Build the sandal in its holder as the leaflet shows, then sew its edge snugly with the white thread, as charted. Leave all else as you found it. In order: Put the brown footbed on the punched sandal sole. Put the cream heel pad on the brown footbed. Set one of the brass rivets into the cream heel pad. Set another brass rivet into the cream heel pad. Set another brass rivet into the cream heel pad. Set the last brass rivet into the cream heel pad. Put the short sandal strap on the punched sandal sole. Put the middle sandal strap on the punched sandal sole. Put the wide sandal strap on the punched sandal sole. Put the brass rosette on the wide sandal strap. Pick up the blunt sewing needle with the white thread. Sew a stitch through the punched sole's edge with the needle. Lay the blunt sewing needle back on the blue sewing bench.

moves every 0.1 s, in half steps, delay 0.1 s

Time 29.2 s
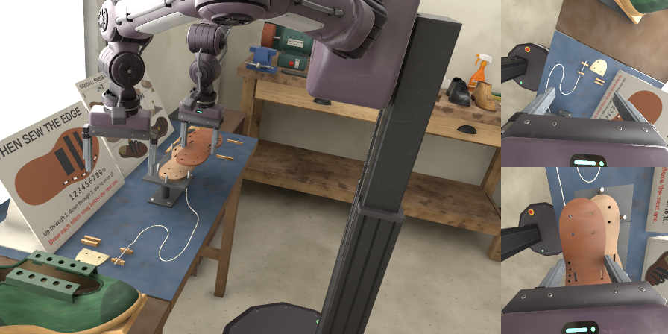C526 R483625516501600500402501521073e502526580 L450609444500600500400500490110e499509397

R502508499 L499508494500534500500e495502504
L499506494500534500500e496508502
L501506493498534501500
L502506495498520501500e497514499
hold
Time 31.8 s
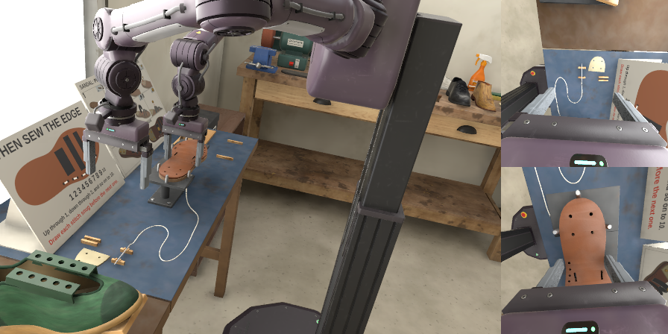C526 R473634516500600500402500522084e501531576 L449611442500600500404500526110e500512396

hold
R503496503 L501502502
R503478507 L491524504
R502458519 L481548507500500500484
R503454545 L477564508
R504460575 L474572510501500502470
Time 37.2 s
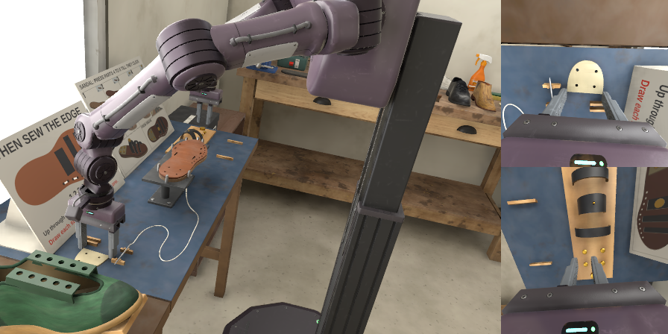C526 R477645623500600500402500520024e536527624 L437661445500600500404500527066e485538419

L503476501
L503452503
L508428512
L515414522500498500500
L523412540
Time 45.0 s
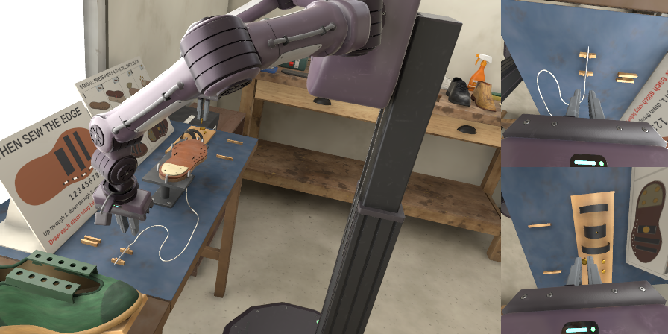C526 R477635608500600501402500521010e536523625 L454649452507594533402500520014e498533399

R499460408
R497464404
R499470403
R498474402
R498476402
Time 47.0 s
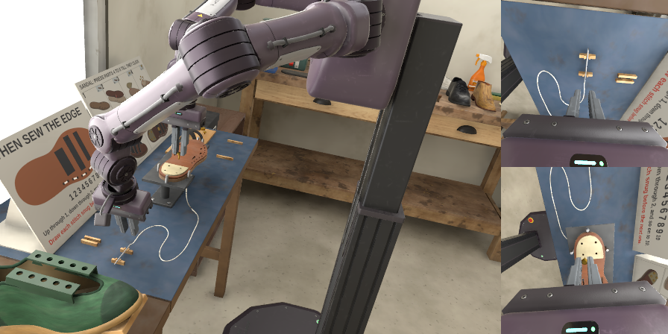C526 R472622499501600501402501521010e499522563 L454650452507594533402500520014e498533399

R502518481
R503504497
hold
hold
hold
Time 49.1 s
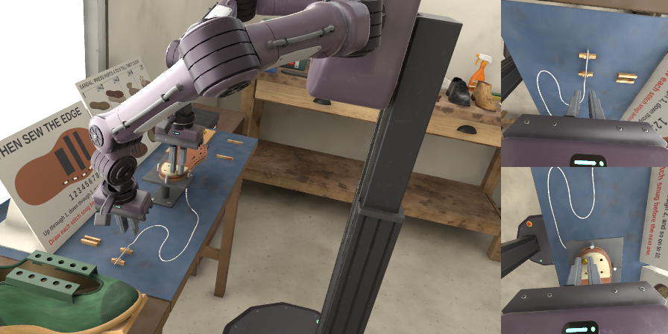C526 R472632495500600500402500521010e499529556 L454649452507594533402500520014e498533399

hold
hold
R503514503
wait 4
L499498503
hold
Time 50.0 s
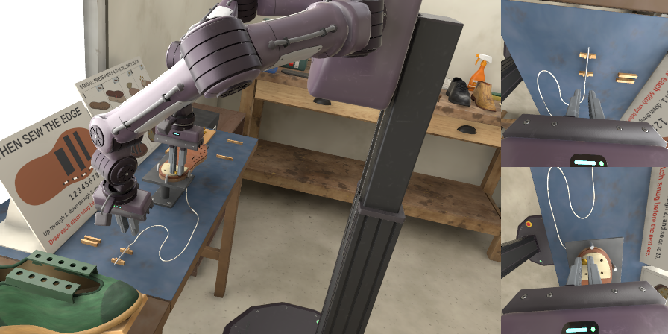C526 R472632495500600500402500521011e499529556 L454649452507594533402500520014e497533399

L501498502
hold
hold
R503508501
R503504501500498500512
R503502501
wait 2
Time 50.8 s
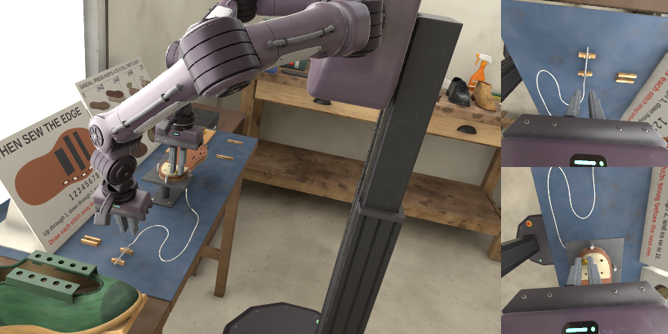C526 R472632495500600500402500520011e499529556 L454649452507594533402500520014e497533399

hold
hold
R502498504
R502482508
R502462519
R500458548
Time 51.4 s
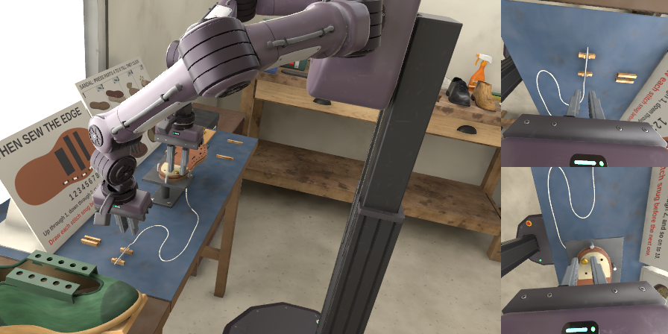C526 R472631496500600500402500520023e499528557 L453650452507594533402500520014e497533399

R501464579
R499476598
R498488605
R497496607
R497498607
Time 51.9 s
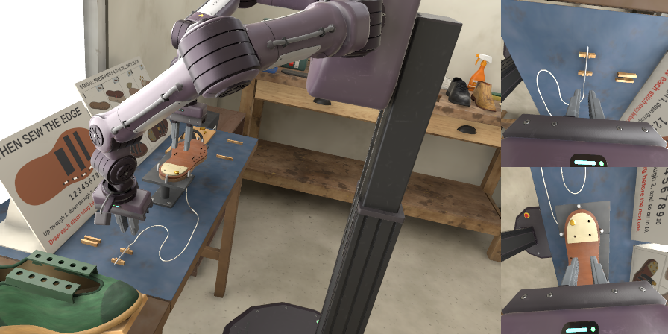C526 R471623517500600499402500520023e501521577 L454649452507594533402500520014e498533399

R499502606
R499504606
R499506606
R499506606
R499510606
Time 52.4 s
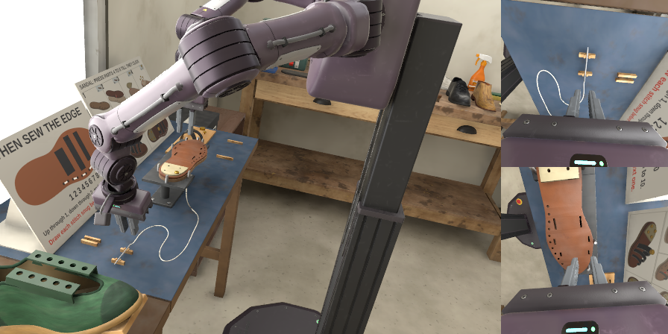C526 R470624546500600500402500520023e509518598 L454649452507594533402500520014e498533399

R497510607
R497512607
R496514605
R498516605e530500530
R499516606e526500523 Le491498509
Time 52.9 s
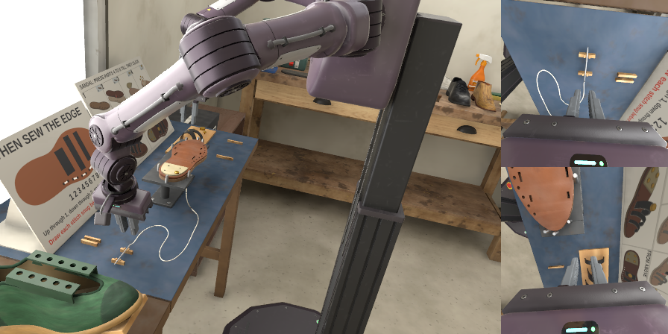C526 R469627575500600499402500520023e520518612 L454649452507594533402500520014e498533399

R498516605e524510524
R498520605e523524520
R500528604
R499530602
R498534596
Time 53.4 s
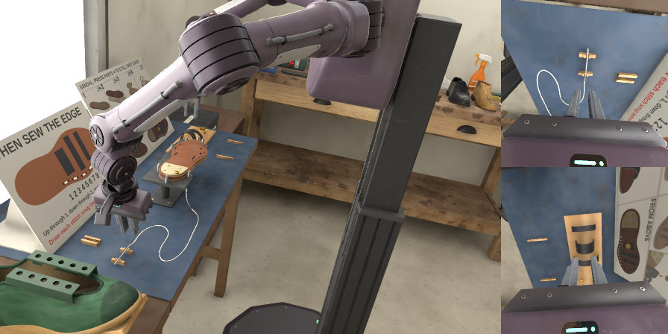C526 R468633604500600499402500520023e528521619 L454649452507594533402500520014e497532399

R497538588
R499542564
R501538539
R501522517
R503506505
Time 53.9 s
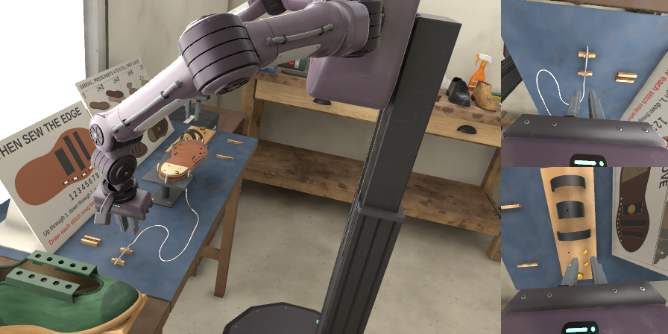C526 R467644625500600499402501520023e527528618 L454649452507594533402500520014e497532399

hold
hold
hold
hold
R501498497
hold
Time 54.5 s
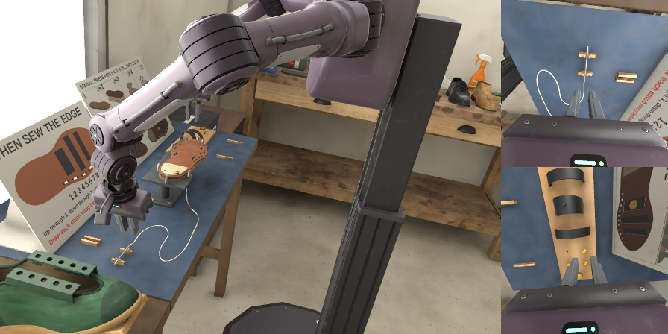C526 R467645625500600500402500520023e526529618 L454649452507594533402500520014e497532399

R503498497
L504498498
hold
hold
R503520501
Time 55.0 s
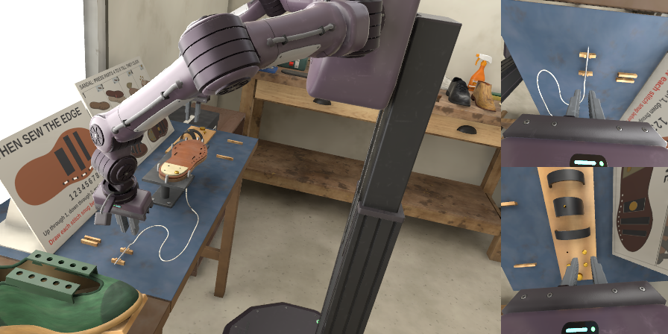C526 R467645625500600500402500520023e526529618 L454649452507594533402500520014e497532399

R503542501
R502546499
R502536499501502502500
R502528499
R504522500
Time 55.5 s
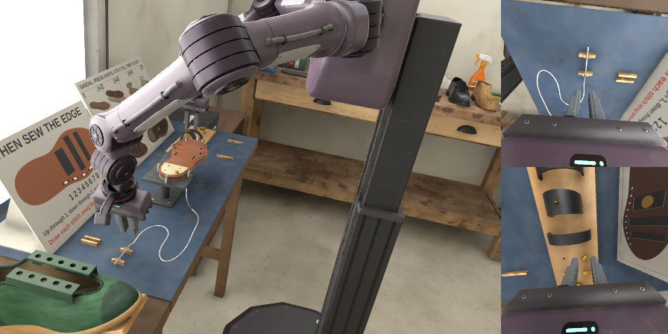C526 R466655625500600500402500521023e524535614 L454649452507594533402500520014e497532399

R504512498
hold
hold
R504498498500500500478
hold
R503498501
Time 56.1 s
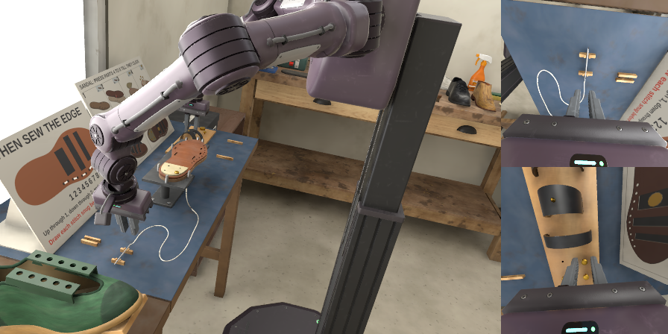C526 R467657625500600500402500521023e523537613 L454649452507594533402500520014e497532399

hold
hold
hold
R504494498
R503476497
R503452492
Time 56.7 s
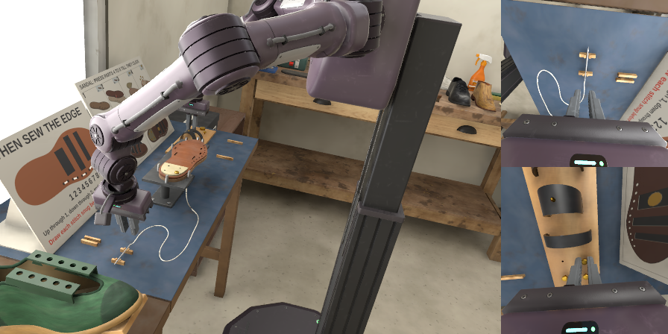C526 R466657625500600500402500521010e523537613 L454649452507594533402500520014e497532399

R503432474
R503422454
R502426433
R502436420
R503448411
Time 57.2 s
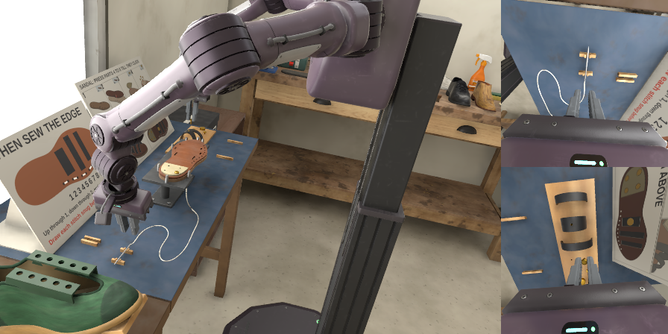C526 R467640615499600500402499521010e528525619 L454649452507594533402500520014e497532399

R500454405
R501460402
R501466402
R502470400
R502474400e462488465
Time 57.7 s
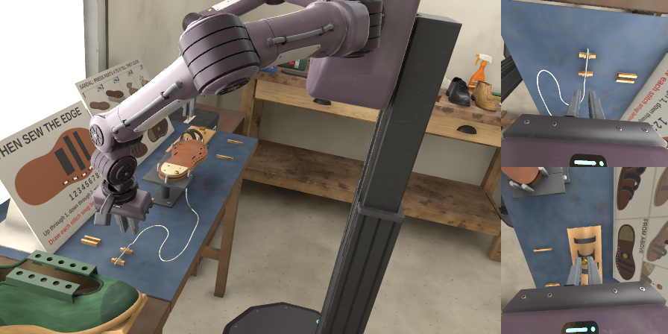C526 R466628589499600500402499521010e525520617 L454649452507594533402500520014e497532399

R502476400 Le495508504
R501478398
R503482397
R500482396
R503488397e455496437
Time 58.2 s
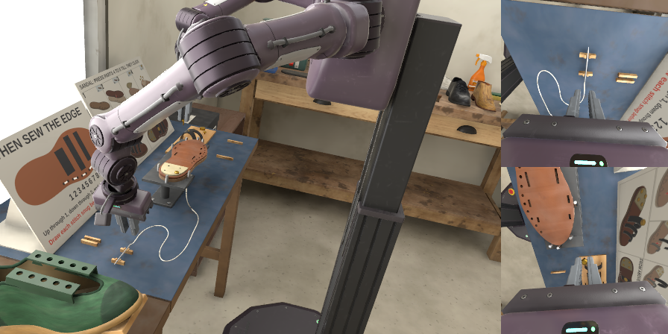C526 R466622561500600500402500521010e515519606 L454649452507594533402500520014e498533399

R502488400e458498429
R501490398e462508427
R503494397
R503496397
R504502399
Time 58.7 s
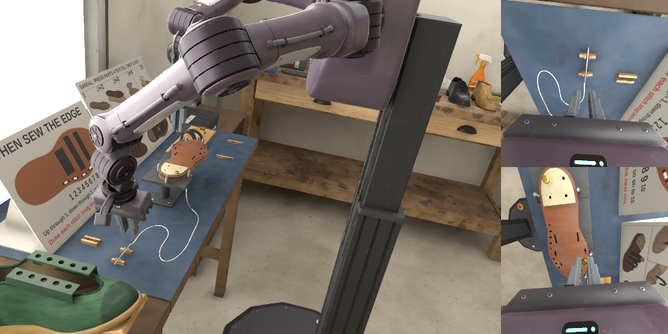C526 R466619532500600500402500521010e504519588 L454649452507594533402500520014e498533399

R501506402
R502514409
R503522430
R502526453
R503516479
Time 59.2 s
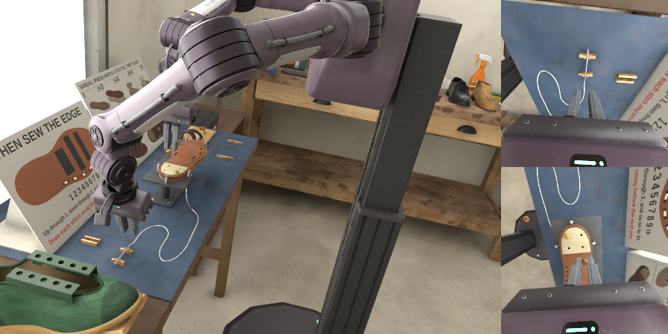C526 R466623507500600500402500521010e499524566 L454649451507594533402500520014e498533399

R505504496 L502498504
hold
hold
hold
hold
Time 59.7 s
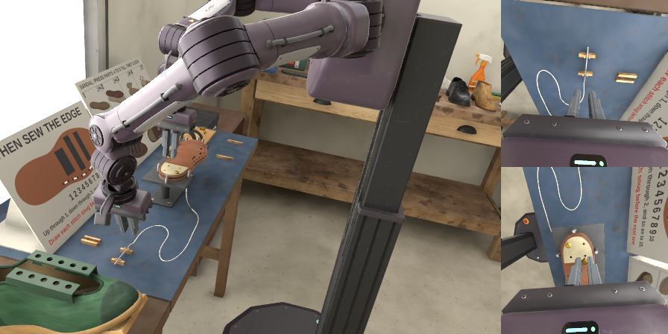C526 R466625504500600500402500521010e499526563 L454649452507594533402500520014e497533399

R501506502500498500500
R499512503
R500516504
R502516504
R503516501
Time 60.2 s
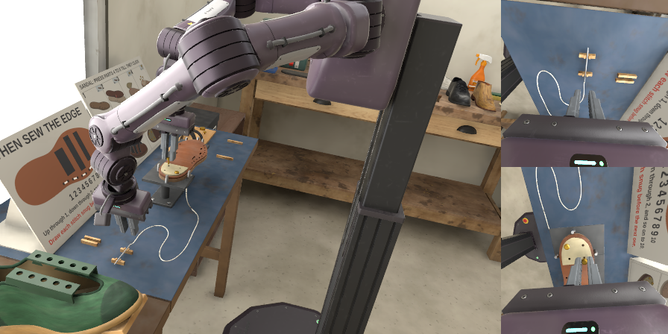C526 R465627504500600500402500520010e499527563 L454650452507594533402500520014e497533399

R503518501
R503518503
R503514503
R501512502
R501516502
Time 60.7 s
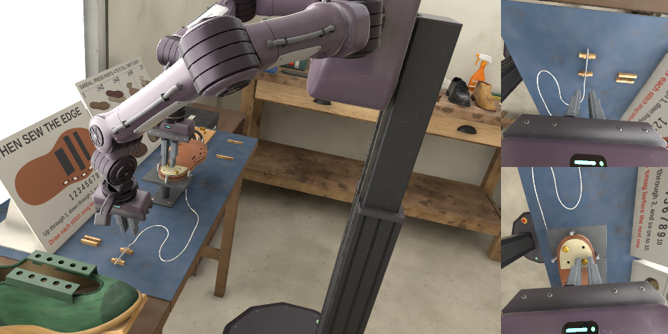C526 R466632504500600500402500520010e499530562 L454649452507594533402500520014e497533399

R501518502
hold
hold
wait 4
L499498503
hold
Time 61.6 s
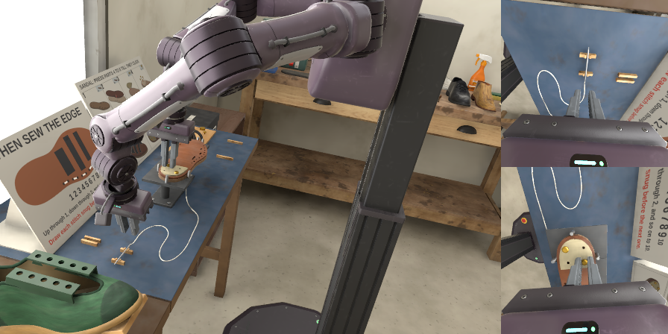C526 R466632504500600500402500520011e499530561 L454649452507594533402500520014e497533399

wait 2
R501508502
R501504502500500500512
hold
R503502501
R503502501
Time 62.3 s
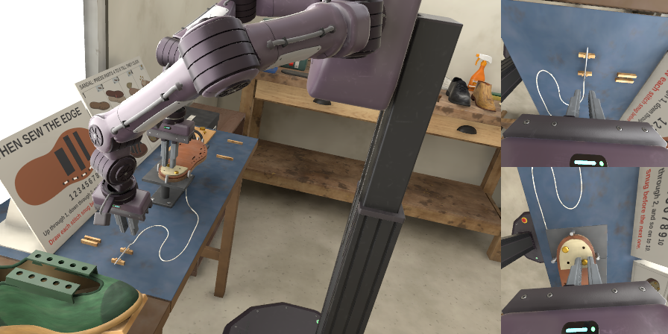C526 R465632504500600500402500520013e499530561 L453649452507594533402500520014e497533399

R502500504
R503482507
R504464518
R507458548
R511466576
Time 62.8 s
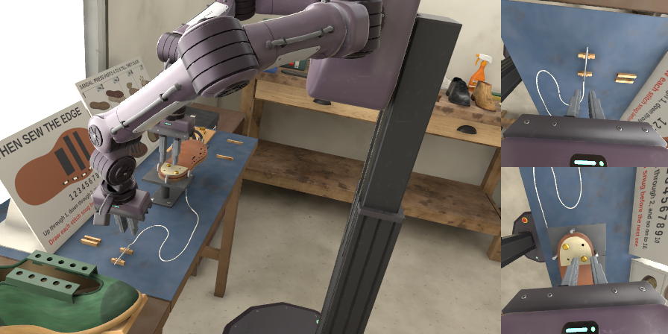C526 R465629505500600500402500520023e499528564 L453650452507594533402500520014e497533399

R513478595
R513490604
R512496607
R513502604
R512504602
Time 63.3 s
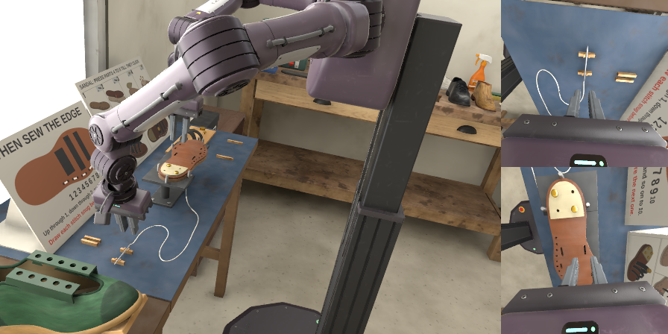C526 R468623530500600500402500520023e504522587 L453649452507594533402500520014e497533399

R513504604
R514506606
R514510606
R513510604e541492550
R513510604e541490545
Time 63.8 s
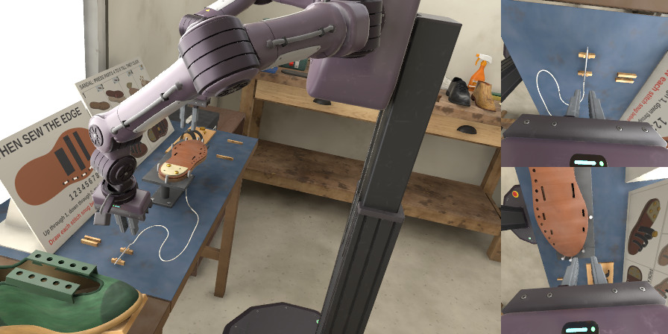C526 R471625559500600500402500520023e515520607 L454649452507594533402500520014e497533399

R512512602
R513514604
R513516604
R515518603
R514518602
